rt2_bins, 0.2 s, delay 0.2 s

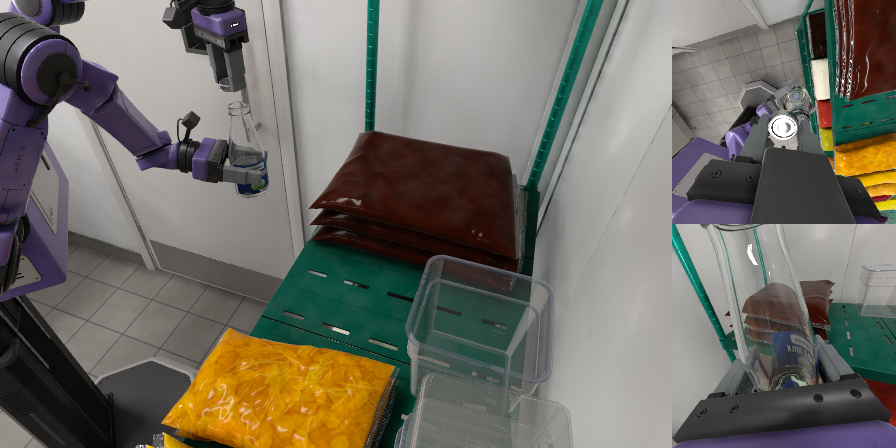R 520 -85 1124, 89 -41 -20, -39 -91 11, 75. L 504 -36 1294, 0 0 -100, 36 -93 0, 42. Camera 378 -842 1649, 28 68 -68, 92 -40 -2

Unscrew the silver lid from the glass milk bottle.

0 131 96 149 106 139 118 79 128 128 128 128 128 128 169
